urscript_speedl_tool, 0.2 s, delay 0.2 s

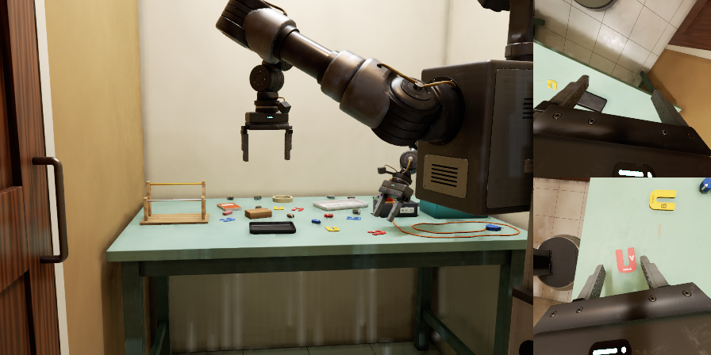R 402 354 1472, -47 86 -20, -44 -3 90, 62. L 1 123 1203, 0 100 0, -94 0 -33, 110. Base. Camera 416, 0 15 99, 100 0 0

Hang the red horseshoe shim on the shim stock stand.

speedl(in_tool([-0.005, 0.001, 0.026, -0.01, 0.03, 0.07]), a=5) # right
rq_move(111) # right
speedl(in_tool([0.000, 0.000, 0.000, 0.00, 0.00, 0.00]), a=5) # left
rq_move(0) # left
set_base([0.000, 0.000, 0.00])
